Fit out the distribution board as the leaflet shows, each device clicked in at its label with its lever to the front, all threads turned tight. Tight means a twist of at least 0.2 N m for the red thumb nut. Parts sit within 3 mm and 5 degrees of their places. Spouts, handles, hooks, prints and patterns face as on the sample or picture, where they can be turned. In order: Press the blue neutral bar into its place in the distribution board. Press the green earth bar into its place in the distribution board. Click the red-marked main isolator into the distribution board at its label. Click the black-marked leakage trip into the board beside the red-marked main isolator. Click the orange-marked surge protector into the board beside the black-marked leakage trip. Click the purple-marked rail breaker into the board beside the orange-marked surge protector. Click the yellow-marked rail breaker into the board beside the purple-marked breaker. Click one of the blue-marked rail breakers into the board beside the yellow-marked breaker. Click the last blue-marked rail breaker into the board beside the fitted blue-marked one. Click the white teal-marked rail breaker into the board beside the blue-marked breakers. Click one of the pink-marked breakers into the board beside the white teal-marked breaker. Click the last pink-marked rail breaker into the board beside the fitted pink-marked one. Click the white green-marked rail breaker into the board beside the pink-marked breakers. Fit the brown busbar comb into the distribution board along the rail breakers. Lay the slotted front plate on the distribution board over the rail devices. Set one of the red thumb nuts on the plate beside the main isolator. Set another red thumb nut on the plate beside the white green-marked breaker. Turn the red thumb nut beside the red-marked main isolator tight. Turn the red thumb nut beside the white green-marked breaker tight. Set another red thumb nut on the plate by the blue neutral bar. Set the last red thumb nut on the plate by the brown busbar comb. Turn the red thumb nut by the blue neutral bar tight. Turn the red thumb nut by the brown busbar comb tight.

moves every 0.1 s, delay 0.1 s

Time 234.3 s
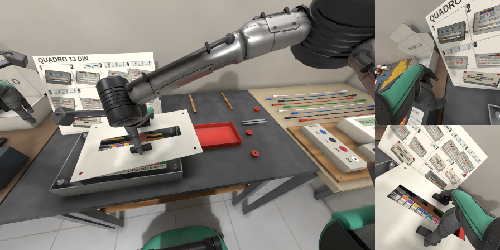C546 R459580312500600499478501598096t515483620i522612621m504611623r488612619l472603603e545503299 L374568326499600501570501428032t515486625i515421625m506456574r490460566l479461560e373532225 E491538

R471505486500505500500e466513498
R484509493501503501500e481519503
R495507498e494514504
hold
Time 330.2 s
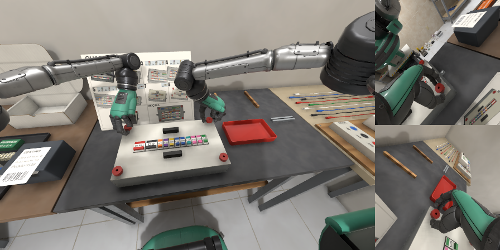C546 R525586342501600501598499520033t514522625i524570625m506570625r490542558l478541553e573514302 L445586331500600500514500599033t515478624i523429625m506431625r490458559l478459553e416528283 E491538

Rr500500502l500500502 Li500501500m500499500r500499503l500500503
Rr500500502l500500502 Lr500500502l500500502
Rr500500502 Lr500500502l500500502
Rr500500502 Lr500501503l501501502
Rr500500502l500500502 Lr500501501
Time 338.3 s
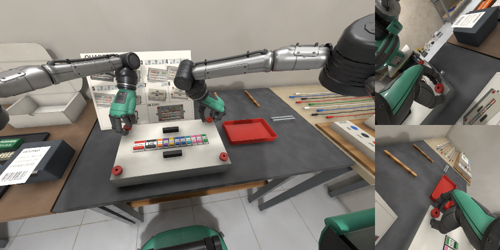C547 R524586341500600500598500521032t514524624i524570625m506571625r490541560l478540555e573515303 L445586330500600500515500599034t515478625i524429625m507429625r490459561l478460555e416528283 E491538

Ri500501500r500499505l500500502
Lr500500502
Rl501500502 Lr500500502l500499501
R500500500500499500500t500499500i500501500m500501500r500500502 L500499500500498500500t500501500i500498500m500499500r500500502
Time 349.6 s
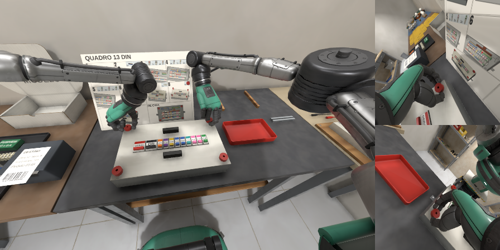C546 R524587342500600500544500410021t515528625i524564626m506564626r490540566l478539560e567527306 L446587331500600500600500510022t515471625i524434626m506435626r490460566l479461560e412514279 E491538

Rt500506498i500496499m500499499 Lt500501499m500499499
Rt501513496i499495498m500497498r500501498l501500498 Lt500493498i499502499m500504498r500500499
R500500501t501520494i498493497m500495497r500500497 Lt501486497i499504498m500507498r500500497l500500497
Rt501516495i499494497l501500497 Lt502482495i499506497m500509497l501500497
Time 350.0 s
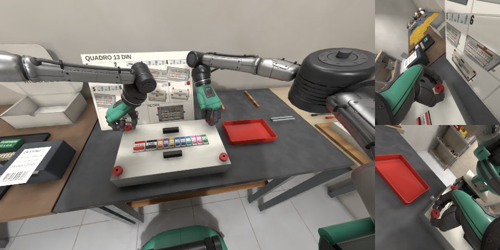C546 R524587342500600500544500410020t515528625i524563626m506564625r490540565l479539559e567527306 L445587331500600500600500510021t515472624i524436626m506436625r490460566l479461560e412514279 E491538

Rt501512497i499495498m500495498r500500497 Lt502487497i499505498m500506498r500500497
R500500499r500500497l501500498 Lm500507498r500500497l501499497
R500500499500510500500r500500497l500500498 L500500500500510500500i499506499r500500497
R500500500500524500500r500500497l500500498 L500500500500523500500r500500497
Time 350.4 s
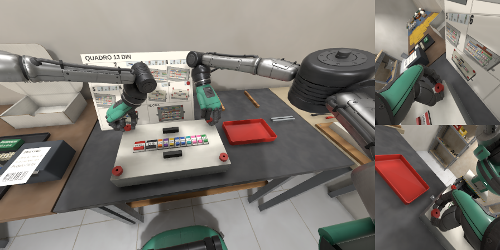C546 R524587342500600500542500409020t515529624i524563625m506564625r490540562l479539556e567527306 L446587331500600500600500508019t515470624i524436625m506436626r490460562l479460556e412514279 E491538

R500500500500539500500e516502497 L500500500500538499500m500507497r500500497l500500498e479491485
R500500500500551500500i499494499r500501497l500501498 L500500501500551499500t500486496i499507498l500500498
R500500500500558500500t501514496l500501498e539502489 L500500500500558500500t501484496m500508497r500499497l500500498e464493469
R500500500500560501500t501512497l500501498 L500500500500559500500t501483495i499507498l500499498
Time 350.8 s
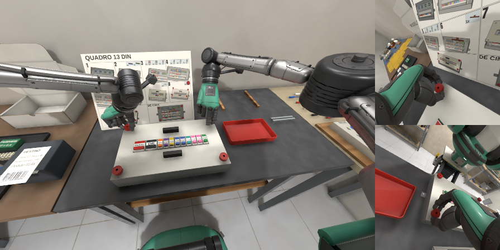C546 R524587342501600500470500405020t515529624i524563626m506564625r490540558l478540553e579529304 L446586331500600499579500439019t516471625i524437626m506436625r491460558l479460553e400511269 E491538

R500500501501560501500t501514496i499493498m500494498r500501498l500501498e550499478 L500500500500558499500e462504459
R500501501500559500500t501515495m500493497 L500500500500558499500r499499499
R500501501500556501500t501516495i498492497r500501499l500501499e545495471 L500500500500554499500l500499499e471510463
R500500501500553501500r499502499 L500500500500549499500
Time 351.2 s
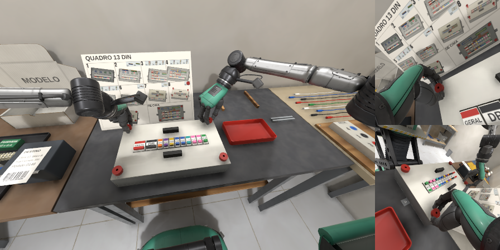C546 R524587342501600499412500452020t515529624i524563626m507564625r490541556l478541551e594529296 L446587331499600499517499401019t516470625i524436626m506436626r490459557l479459552e388513257 E491538

R501500501501549501500t501515496i498493498m499494498 L500500500500545499500r500499499
R501500501501545501500t501516496i499492498m499493498e524491476 L500500500500542499500
R500500501500542501500 L501500500501539499500
R500500501500540501500m500493497 L501500500501538499500
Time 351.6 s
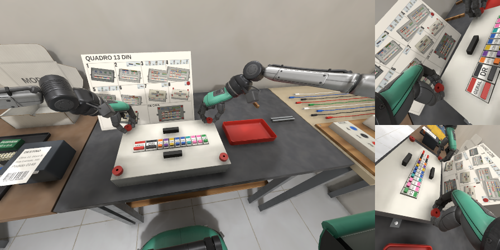C546 R524587342500600500402500520019t516529624i524564626m506564625r490543556l478542551e608526284 L446587331499600499454499411019t516470625i524436626m506436626r490458556l478458551e382517247 E491538

R500500501500539500500 L501500500500538499500e497531504
R500501501500538500500e504495495 L501500500500540499500
R500501501500538500500e502502500 L500500500500541499500
R501500501500540500500 L501500500500543500500
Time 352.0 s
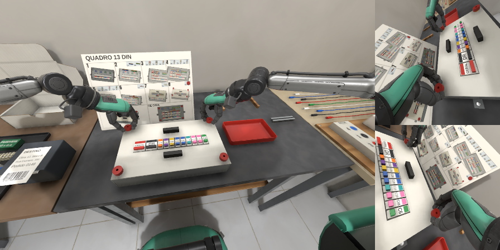C546 R524586342499600500433500575019t515529625i525563625m506564625r490543556l478542551e612522279 L445586330500600500410500457019t516470625i524436626m506436626r490458556l478458551e382527251 E491538

R501500501500543500500 L501500499500547500500
R500500501500546500500 L501500499500550499500
R500500501500551500500 L501500499500554499500e531505539
R501500501500556500500 L500500499500558500500
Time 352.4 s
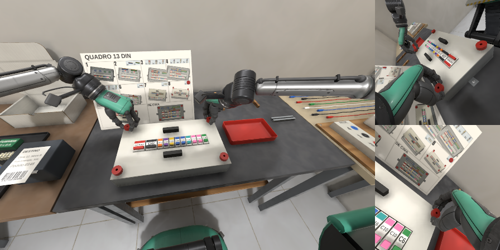C546 R524587342499600500495500600019t515529625i525563625m506564625r490543556l478542551e605520286 L445587330501600500404500528019t516470625i524437626m506436626r490458556l478458551e391531265 E491538

R501500501500559499500e453491533 L500500499500560501500e543497540
R501500500500560499500 L500500499500560501500
R501500500500560499500e450501527 L500499500500561501500e541494527
R500500499500558499500e454498520 L500500499500558501500
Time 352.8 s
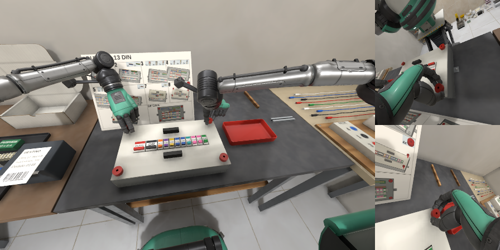C546 R524587342499600501573500568019t515529625i524562625m506564625r490543556l478542551e586519299 L445587331501600500462500592019t516470625i524437626m506437626r490458556l478458551e409531280 E491538

R500500499499548499500e459491513 L500499499500548501500
R500500498499536500500t502512497i499496499m500495499e471489506 L499499499500535501500t500488497i499505499m500505498r500499500e515491507
R500499498500519500500t501503500i500499500m500498500 L499500499501519502500t499496499i500501499m500501499r500499500
R500499499500506500500t500499500i500501500m500501500 L499499499501507502500t499500500i500499500m500499500r500501500
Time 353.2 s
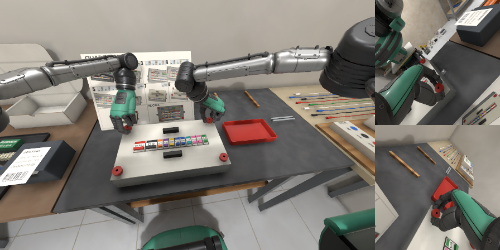C546 R524587342500600501597500522020t515529625i525563626m506564625r490543556l478542551e574516302 L445587330501600499512501599019t517471625i524437626m506437626r490457556l478458551e415528283 E491538

Rt500498500 Lt499501500i500498500m500498500r500501500
Rt500498499i500502499m500502499 Lt500501500i500498500m500498500
Rt500498500i500502500m500502500 Lt500501499i500497500m500497500
Rt500495500i500508500m500506500r500499502l500499501 Lt500505499i500494500m500494500r500500502l500501501
